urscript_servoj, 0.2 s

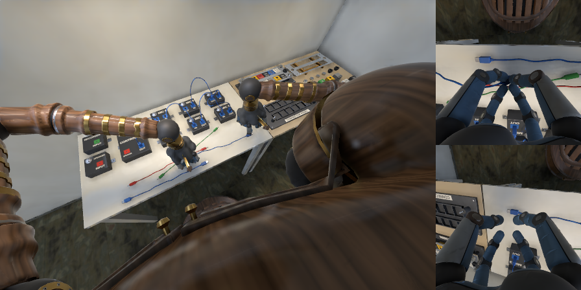R joints 83 77 -106 140 61 -103 10, 425 -408 115, 1 -27 -96, 67 72 -19, 36, tips 0 -28 179, 28 0 179, 0 28 179, -28 0 179. L joints 21 91 -117 128 72 -64 66, 422 -28 57, 0 -8 -100, -71 70 -6, 14, tips 0 15 176, 19 4 178, -3 -18 177, -14 0 175. Torso joints 335. Base. Camera 93 -32 761, 42 -21 -88, -46 -89 0
servoj([1.4450, 1.3475, -1.8477, 2.4520, 1.0617, -1.7976, 0.1776]) # right
rq_move(208) # right
set_thumb([0.000, -0.028, 0.179]) # right
set_index([0.028, 0.000, 0.179]) # right
set_middle([0.000, 0.028, 0.179]) # right
set_ring([-0.028, 0.000, 0.179]) # right
servoj([0.3677, 1.5884, -2.0393, 2.2351, 1.2485, -1.1179, 1.1532]) # left
rq_move(237) # left
set_thumb([0.000, 0.015, 0.176]) # left
set_index([0.019, 0.004, 0.178]) # left
set_middle([-0.003, -0.018, 0.177]) # left
set_ring([-0.014, 0.000, 0.175]) # left
set_torso([0.335])
set_base([0.000, 0.000, 0.0000])

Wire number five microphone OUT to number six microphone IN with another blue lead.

servoj([1.2881, 1.3186, -1.9132, 2.4665, 0.9643, -1.9683, 0.3452]) # right
servoj([0.5038, 1.5473, -2.0462, 2.2902, 1.1344, -0.9704, 1.1136]) # left
rq_move(255) # left
set_thumb([0.000, 0.016, 0.176]) # left
set_index([0.014, 0.000, 0.175]) # left
set_middle([0.000, -0.013, 0.176]) # left
set_torso([0.333])
set_base([0.000, 0.000, 0.0004])
